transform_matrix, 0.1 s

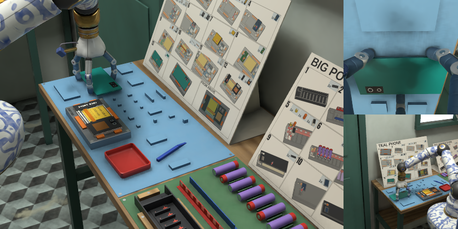R 504 73 17, 0 0 -100, 70 72 0, 102, tips 0 -57 147, 51 26 147, -55 31 147. Base. Camera -206 -1054 717, 57 62 -53, 73 -68 0
matrix: -0.719 0.695 0.000 0.504 0.695 0.719 -0.002 0.073 -0.002 -0.002 -1.000 0.017; gripper: 0.102; thumb: 0.000 -0.057 0.147; index: 0.051 0.026 0.147; middle: -0.055 0.031 0.147
base: 0.000 0.000 0.000

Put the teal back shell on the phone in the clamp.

matrix: -0.719 0.695 0.000 0.504 0.695 0.719 -0.003 0.073 -0.002 -0.002 -1.000 0.017; gripper: 0.089; index: 0.047 0.030 0.147; middle: -0.047 0.027 0.148
